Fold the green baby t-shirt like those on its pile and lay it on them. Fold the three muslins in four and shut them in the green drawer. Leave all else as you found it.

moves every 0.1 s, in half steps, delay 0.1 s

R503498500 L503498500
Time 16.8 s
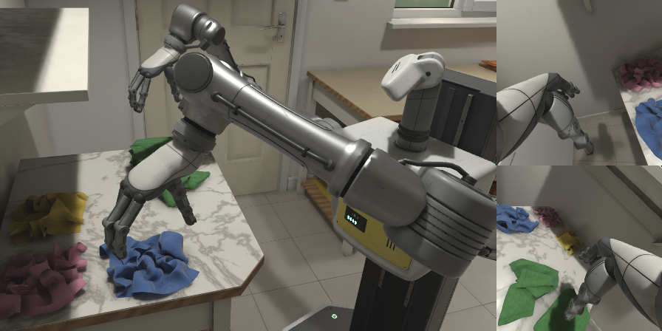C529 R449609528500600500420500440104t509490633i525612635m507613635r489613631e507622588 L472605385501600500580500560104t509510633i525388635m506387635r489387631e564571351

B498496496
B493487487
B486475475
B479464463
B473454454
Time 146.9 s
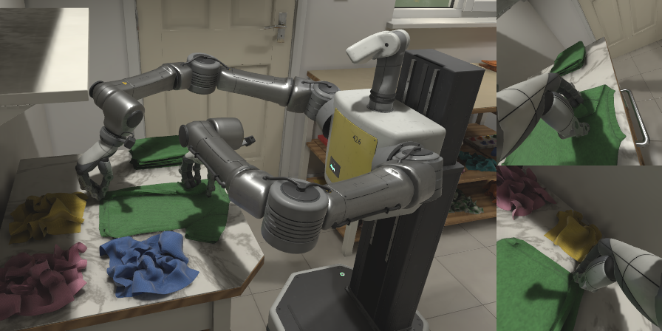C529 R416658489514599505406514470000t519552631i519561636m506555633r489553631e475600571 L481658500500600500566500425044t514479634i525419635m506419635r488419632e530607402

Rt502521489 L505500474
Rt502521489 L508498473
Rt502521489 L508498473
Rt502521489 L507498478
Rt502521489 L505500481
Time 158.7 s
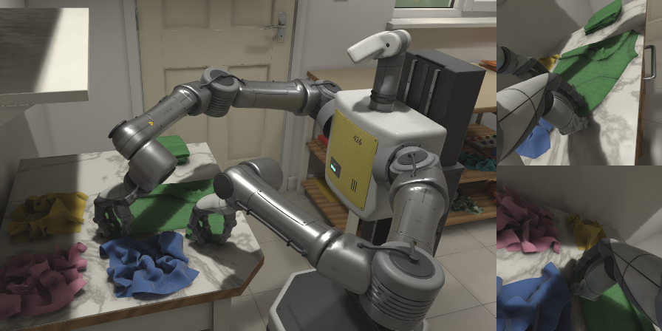C529 R434660452500600500409500541022t516532634i525571635m507571635r489570631e488597523 L492661452499600500588501453022t516467634i525430635m506430635r489431632e567616372

R499502504t501503500i500496500m500496500r500495500 L498502503t501497500i500504500m500504500r500505500
R498502503t501503500i500496500m500496500r500495500 L496504505t501497500i500505500m500504500r500505500
R496504505t501503500i500496500m500496500r500495500 Lt501497501i500506500m500504501r500505500
Rt501503500i500496500m500496500r500495500 L498502503t500497500m500504500r500506500
R499502504t500503500i500496500m500496500r500495500 L498502503t501496500i500505500m500504500r500506500
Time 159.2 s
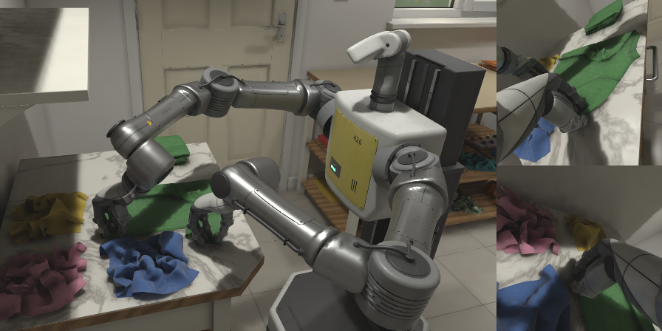C529 R433660452500600500409500541013t516536634i525565635m506565635r489563631e488597523 L491661452499600500588501453012t516464634i525436636m506435635r489437632e566616372

R500504503t500503500i500496500m500496500r500495500 Lt501495500i500506500m500505500r500506500
Rt501503500i500496500m500496500r500494500 Li500506500r500506500
Rt501504500i500496500m500496500r500494500 L502504501t501496500i500506499m500504500r500506500
Ri500496500m500496500r500495500 Lt501495500i500507499m500505500
Rt501504500i500496500m500496500 Lt501494500
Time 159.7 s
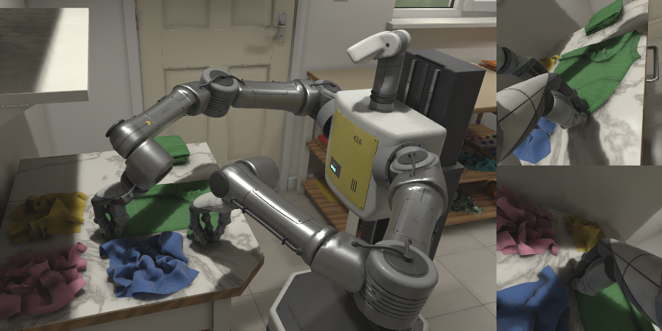C529 R433660453500600500409500541001t517541634i525558635m506559635r489553632e488597523 L490661453499600500588501453000t517459635i525443636m506442635r489448632e565616372

Rt501504500i500496500m500496500 Lt501493499i500502499m500505500
Ri500496500m500496500 Lt501497499m500505500
Rt501504500i500496499m500496500 Lt501493498i499503499m500501499
Rt501505500i500496499m500496500 Lt502487496i498507498m500502498
Rt501506500 Lt502480493i497511496m500503497
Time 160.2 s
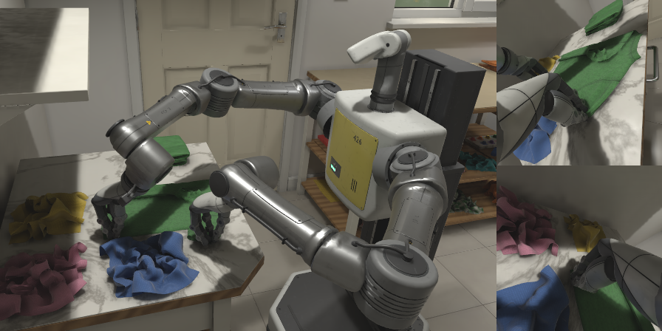C529 R433660453500600500409500541000t517544635i525554635m507554635r489551632e488597523 L490661453499600500588501453000t517459636i526444636m506445636r489449632e565616372

Rt501505499i499499500m500499500 L502504501t503477492i497512496m500505498
Rt501512496i498494498m500497499 Lt503477492
R502502501t502519493i497489496m499495498 Lt503478492
R504498501t502521492i497488495m499494497 Lt503478491
R507490500t502520492 Lt503478491i496512495
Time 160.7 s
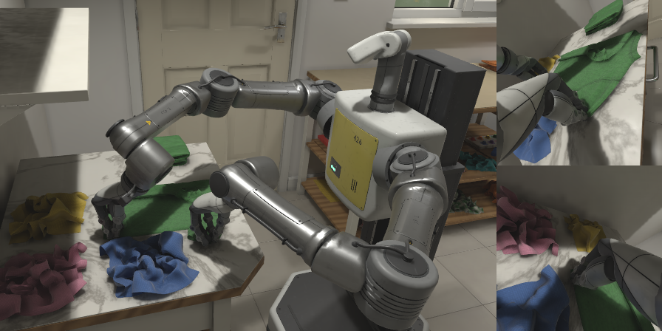C529 R433660452500600500409500541000t518546635i526554636m506551635r489551632e488597523 L490661452499600500588500453000t517457636i526444636m507444635r489449632e565616372

R509484502t502519492m500496498 Lt503478491
R507484500t501514494i497490496m500499499r500501500 Lt503477492
R507492500t501508497i497494498m500501500 Lt503478492
Rt500498500i499502500m500507501r500506500 Lt503478492
R504498501t499497500m501505501r500503500 Lt503478492
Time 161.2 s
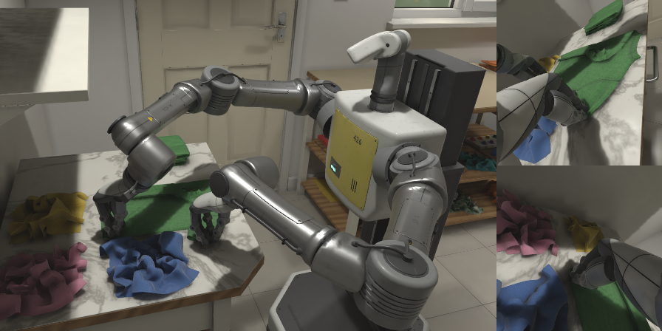C529 R435658452500600500409500541000t518548634i527555636m506550634r489552632e489596523 L490661452500600500588500453000t517457635i525444636m507444635r489449632e565616372

R504498501t499496500i500504500m501507501r500505500 Lt503478492
Rt500499500i500502500m500502501r500501500 Lt503478492
R504498501t500499499i500504500m500503500r500503500 Lt503478492
Rt500501500i500503500m500500501r500500499 Lt503478492
R504498501t500499500i499501499m500503500r500503500 Lt503478492
